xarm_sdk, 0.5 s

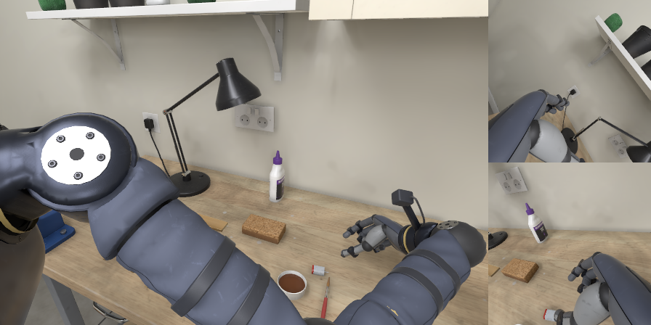R 141 -670 91, 44 60 -67, 77 -64 -6, 33, tips 15 14 124, 15 80 125, 6 44 74, -10 40 66, -21 39 59. L 476 58 376, 13 -99 -10, -98 -15 16, 96, tips 15 12 123, 21 -106 124, 4 -106 125, -13 -107 122, -28 -104 102. Camera -262 -300 546, 85 -28 -45, -32 -95 -2
right.set_servo_cartesian([141.2, -670.2, 91.3, -175.1, -47.6, 46.9])
right.set_gripper_position(288)
right.move_thumb(14.6, 14.1, 124.0)
right.move_index(15.1, 79.6, 125.4)
right.move_middle(6.2, 43.6, 74.3)
right.move_ring(-9.8, 39.8, 65.6)
right.move_little(-21.4, 39.3, 59.3)
left.set_servo_cartesian([475.9, 58.2, 376.4, 122.0, -78.9, -23.8])
left.set_gripper_position(850)
left.move_thumb(15.0, 12.0, 123.1)
left.move_index(21.1, -105.6, 124.2)
left.move_middle(4.0, -106.2, 125.3)
left.move_ring(-12.6, -106.9, 121.5)
left.move_little(-28.2, -104.4, 102.2)

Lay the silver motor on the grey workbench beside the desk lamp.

right.set_servo_cartesian([122.0, -670.0, 89.0, -179.6, -47.8, 52.2])
right.set_gripper_position(286)
right.move_thumb(14.6, 14.2, 124.0)
right.move_index(14.5, 79.6, 125.0)
right.move_middle(6.3, 43.7, 74.4)
right.move_ring(-9.6, 39.8, 65.5)
right.move_little(-21.1, 39.4, 58.7)
left.set_servo_cartesian([476.2, 59.0, 376.5, 121.8, -79.0, -23.6])
